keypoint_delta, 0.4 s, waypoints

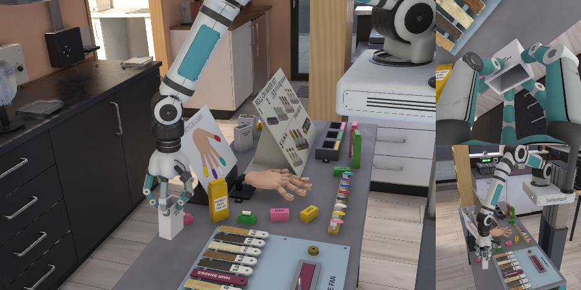R -156 585 998, -7 100 -1, -89 -6 45, 36, tips 0 -23 146, 38 -11 146, 15 23 145, -15 23 145, -36 -11 146. Base. Camera 725, -3 40 92, 100 6 0

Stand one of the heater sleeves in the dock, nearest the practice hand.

R587434560431496504460482490t500517491i478506492m490482490r508482491l521506492 B500500500
